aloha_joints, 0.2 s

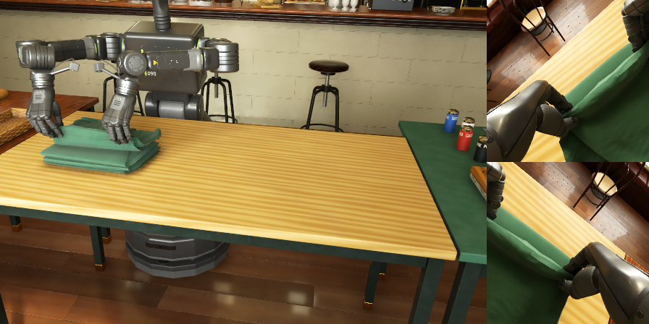R joints 104 31 -84 74 82 -78 41, 636 -140 870, -29 10 -95, 95 10 -28, 2, tips 16 32 125, 22 49 125, 4 49 126, -13 48 122, -28 49 110. L joints 110 19 -94 68 89 -72 42, 636 50 871, -30 -7 -95, -94 18 28, 3, tips 18 -32 125, 21 -50 126, 4 -50 125, -13 -48 122, -27 -49 109. Torso joints 160. Base. Camera 1717 600 1339, -90 -15 -42, -17 98 2
[1.916, 0.332, -1.637, 1.184, 1.557, -1.257, 0.741, 0.04, 0.018, -0.032, 0.125, 0.021, -0.050, 0.126, 0.004, -0.050, 0.125, -0.013, -0.048, 0.122, -0.027, -0.049, 0.109, 1.818, 0.538, -1.465, 1.289, 1.434, -1.356, 0.716, 0.02, 0.016, 0.032, 0.125, 0.022, 0.049, 0.125, 0.004, 0.049, 0.126, -0.013, 0.048, 0.122, -0.028, 0.049, 0.110, 0.160, 0.000, 0.000, 0.000]

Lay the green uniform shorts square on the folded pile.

[1.893, 0.294, -1.629, 1.089, 1.577, -1.267, 0.682, 0.00, 0.019, -0.065, 0.111, 0.019, -0.032, 0.117, 0.005, -0.042, 0.121, -0.013, -0.048, 0.122, -0.027, -0.049, 0.109, 1.803, 0.503, -1.463, 1.209, 1.445, -1.353, 0.661, 0.00, 0.018, 0.066, 0.111, 0.018, 0.031, 0.116, 0.005, 0.039, 0.121, -0.013, 0.047, 0.122, -0.028, 0.049, 0.109, 0.160, 0.000, 0.000, 0.000]
